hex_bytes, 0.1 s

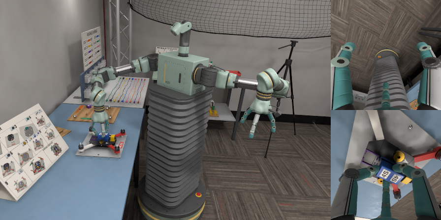R -330 734 1236, 5 100 -5, 100 -5 -2, 34, tips 0 -25 145, 23 13 146, -21 13 145. L 452 506 983, 0 100 0, -53 0 -85, 142, tips 0 82 147, 71 -41 147, -71 -41 147. Base. Camera 810, 3 41 91, 100 -6 0

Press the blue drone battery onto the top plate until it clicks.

80C7EB807800800800DCA800800800800800800800800800804800802800800800000800800800800800800800800800800800800
